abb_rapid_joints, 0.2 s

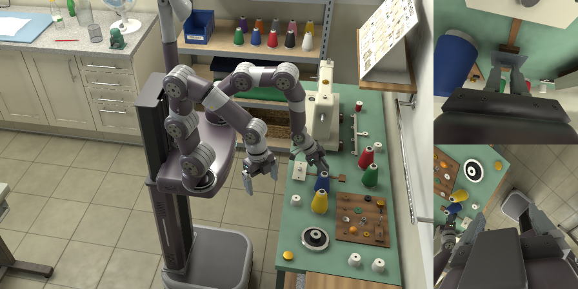R joints 14 -17 10 129 0 50 30, 298 -248 331, 13 -3 -99, -70 -71 -7, 94. L joints -7 43 24 104 7 -27 -3, 529 145 49, 57 -2 -82, 4 100 1, 23. Torso joints 729. Base. Camera 405 -1246 1418, -18 72 -67, 98 21 -4
T_ROB_R: MoveAbsJ [14.1,-17.4,9.6,129.5,0.2,50.4,30.4], vmax, fine, tool0;
T_ROB_R: g_MoveTo 94.0;
T_ROB_L: MoveAbsJ [-6.8,43.5,24.4,104.0,6.6,-27.1,-2.6], vmax, fine, tool0;
T_ROB_L: g_MoveTo 22.6;
Set_torso [729.3];
Set_base [0.0,0.0,0.0];

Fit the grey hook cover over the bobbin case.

T_ROB_L: MoveAbsJ [-6.8,42.5,24.1,104.4,6.8,-26.2,-2.8], vmax, fine, tool0;
T_ROB_L: g_MoveTo 0.2;
Set_base [0.0,0.1,0.0];
